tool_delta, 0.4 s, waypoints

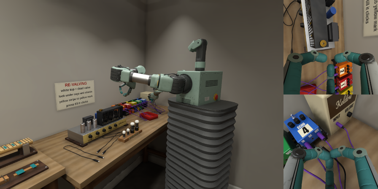R 118 375 1730, -26 65 72, 87 49 -12, 2, tips 0 -9 127, 9 2 132, -9 2 132. L -152 221 1226, -58 82 3, -82 -58 4, 19, tips 0 18 132, 16 -9 132, -15 -9 132. Base. Camera 482, 0 17 98, 100 -1 0

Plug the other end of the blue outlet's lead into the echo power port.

R483494535501514490498t500502500i485495488m514495488 L500499499500500500501t500500499i500500500m500500500 B500500500
